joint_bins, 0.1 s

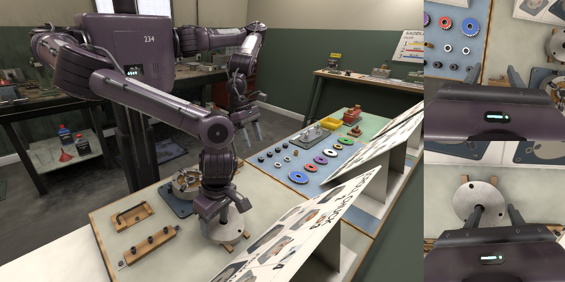R joints 87 1 -116 50 -67 14 -44, 586 -42 905, 0 0 -100, 12 -99 0, 60. L joints 106 68 -120 130 -60 -30 -31, 452 256 1002, 47 3 -88, 7 -100 0, 60. Torso joints 814. Base. Camera 859 -283 1375, -67 55 -49, 63 77 1

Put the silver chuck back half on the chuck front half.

127 127 128 127 129 128 128 139 128 128 128 128 128 128 128 139 128 128 128 128
